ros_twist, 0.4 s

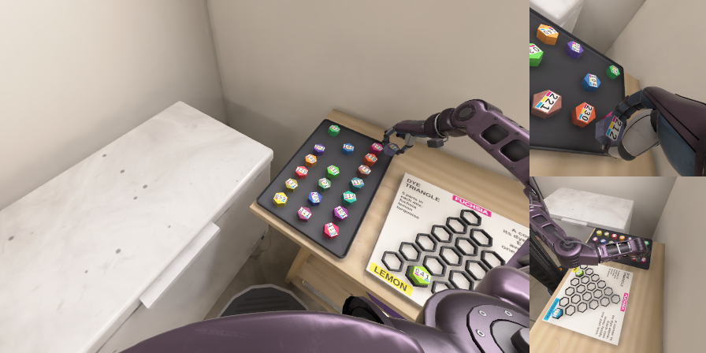R 523 -442 926, 1 -1 -100, 91 42 0, 31, tips 13 17 104, 20 61 105, 5 61 105, -8 34 49, -18 34 44. Base. Camera 123 -10 1384, 57 -4 -82, -8 -100 0

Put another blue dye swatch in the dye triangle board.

twist: {linear: {x: -0.212, y: -0.094, z: -0.001}, angular: {x: 0.00, y: 0.00, z: 0.26}}
gripper: {position: 0.016}
thumb: {thumb_x: 0.000, thumb_y: 0.000, thumb_z: 0.000}
index: {index_x: 0.000, index_y: 0.000, index_z: 0.000}
middle: {middle_x: 0.000, middle_y: 0.000, middle_z: 0.000}
ring: {ring_x: -0.001, ring_y: 0.002, ring_z: -0.002}
little: {little_x: -0.001, little_y: 0.002, little_z: -0.003}
cmd_vel: {linear: {x: 0.000, y: 0.000}, angular: {z: 0.000}}
